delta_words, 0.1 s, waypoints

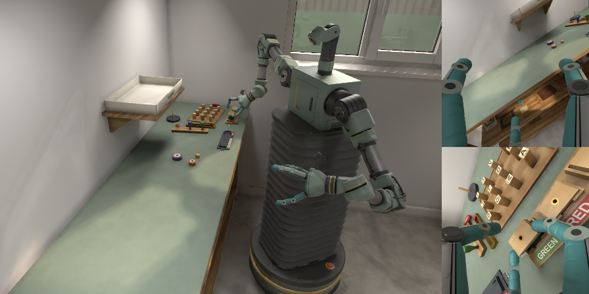R 82 807 1942, -73 67 15, 66 74 -14, 56, tips 0 -33 139, 33 17 141, -34 17 141. L 222 635 930, -89 18 43, 43 -4 90, 142, tips 0 82 147, 71 -41 147, -71 -41 147. Base. Camera 875, 1 48 88, 100 -2 0

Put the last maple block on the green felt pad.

R left 1 down 6 near 1 tipaway 0 close 15t500500500i493499498m507499498 L right 0 tipaway 0 B500499500
